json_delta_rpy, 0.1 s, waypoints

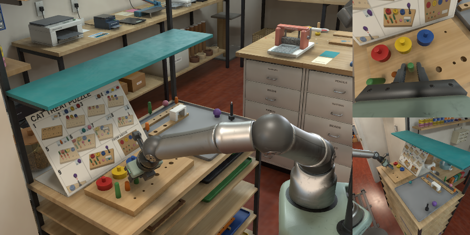R 616 91 53, 48 -42 -77, -64 -77 1, 28. Base. Camera 192 1165 832, 22 -87 -44, -97 -22 -5

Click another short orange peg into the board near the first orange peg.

{"arm": {"position": {"x": 3.0, "y": -4.0, "z": 19.6}, "rotation": {"roll": 0.4, "pitch": -0.7, "yaw": 0.0}}, "base": {"forward": 0.1, "left": 0.2, "turn_left": 0.0}}
